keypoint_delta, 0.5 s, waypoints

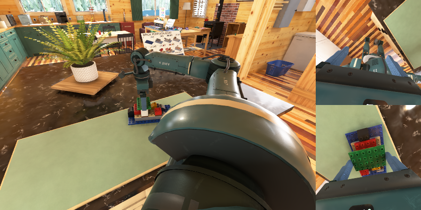R -68 368 556, 0 100 1, -14 -1 99, 95. L -326 -27 -110, 0 100 0, 44 0 90, 110. Base. Head -64 35. Camera 460, 0 57 82, 100 0 0

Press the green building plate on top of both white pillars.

R500501501502500483498502513 L499500502501500500501500500 B500500500 E500500
